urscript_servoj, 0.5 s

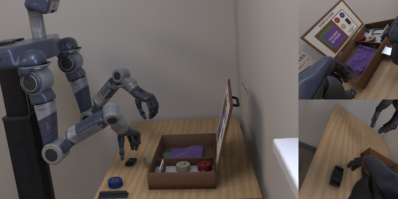R joints 11 10 -5 107 38 -103 -64, 394 -132 67, 0 -1 -100, 33 95 -1, 92, tips 15 -7 124, 24 100 125, 7 100 125, -10 40 66, -21 39 59. L joints -3 16 -12 117 14 -87 -9, 462 59 163, 15 -9 -99, -85 50 -17, 20, tips 15 -29 124, 21 -65 125, 4 -64 125, -12 -65 121, -27 -67 109. Torso joints 603. Base. Camera 734 -1657 696, -14 96 -25, 99 12 -10
servoj([0.1965, 0.1702, -0.0927, 1.8620, 0.6563, -1.8026, -1.1111]) # right
rq_move(12) # right
set_thumb([0.015, -0.007, 0.124]) # right
set_index([0.024, 0.100, 0.125]) # right
set_middle([0.007, 0.100, 0.125]) # right
set_ring([-0.010, 0.040, 0.066]) # right
set_little([-0.021, 0.039, 0.059]) # right
servoj([-0.0606, 0.2798, -0.2013, 2.0444, 0.2383, -1.5131, -0.1620]) # left
rq_move(201) # left
set_thumb([0.015, -0.029, 0.124]) # left
set_index([0.021, -0.065, 0.125]) # left
set_middle([0.004, -0.064, 0.125]) # left
set_ring([-0.012, -0.065, 0.121]) # left
set_little([-0.027, -0.067, 0.109]) # left
set_torso([0.603])
set_base([0.000, 0.000, 0.0000])

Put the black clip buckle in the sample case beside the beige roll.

servoj([0.1412, 0.1941, -0.1438, 1.7974, 0.6862, -1.7967, -1.1731]) # right
rq_move(11) # right
set_thumb([0.015, -0.006, 0.124]) # right
set_little([-0.021, 0.039, 0.058]) # right
rq_move(200) # left
set_thumb([0.015, -0.028, 0.125]) # left
set_base([0.000, 0.000, -0.0003])
